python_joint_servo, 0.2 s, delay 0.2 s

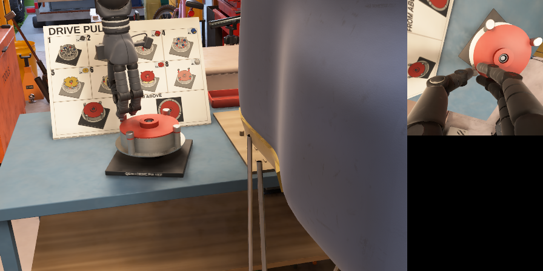R joints 98 -8 -112 89 -67 8 -6, 649 276 122, 0 0 -100, -98 -22 0, 5, tips 0 -14 177, 15 12 178, -15 13 178. Torso joints 852. Camera -428 410 534, 87 -26 -42, -30 -95 -2
arm.servo_j([1.710, -0.141, -1.953, 1.553, -1.176, 0.142, -0.097])
arm.gripper.move(0.005)
arm.move_thumb(0.000, -0.014, 0.177)
arm.move_index(0.015, 0.012, 0.178)
arm.move_middle(-0.015, 0.013, 0.178)
torso.move(0.852)

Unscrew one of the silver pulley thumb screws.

arm.servo_j([1.633, -0.119, -1.854, 1.542, -1.292, 0.063, 0.668])
arm.move_index(0.015, 0.013, 0.178)
